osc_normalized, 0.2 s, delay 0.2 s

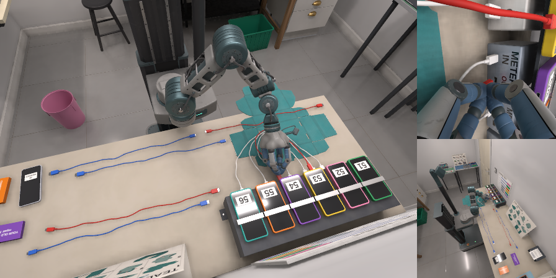R 547 313 862, 77 -1 -64, 44 -71 54, 0, tips 0 -9 158, 9 0 158, 0 9 159, -9 0 159. Base. Camera 779 -64 1668, -47 17 -86, 29 96 2

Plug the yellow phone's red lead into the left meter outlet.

[0.015, 0.002, -0.001, 0.000, 0.000, 0.000, 1.00, 0.000, 0.000, 0.000, 0.000, 0.000, 0.000, 0.000, 0.000, 0.000, 0.000, 0.000, 0.000, 0.000, 0.000, 0.000]
